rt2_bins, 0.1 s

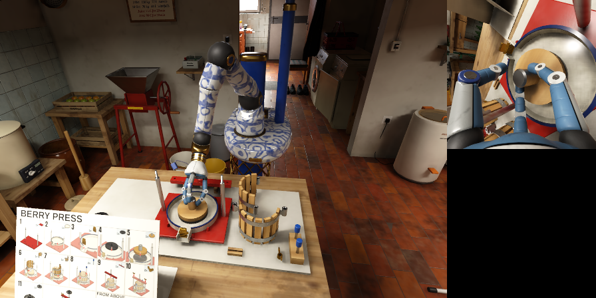R 514 -188 900, 77 -3 -64, -64 3 -77, 38, tips 0 -36 147, 22 8 151, -20 7 150. Base. Camera 1187 55 1545, -84 -14 -52, -15 99 -3

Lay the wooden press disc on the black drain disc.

0 128 127 130 128 128 128 214 128 128 128 128 128 128 128 128 128 128 128 128
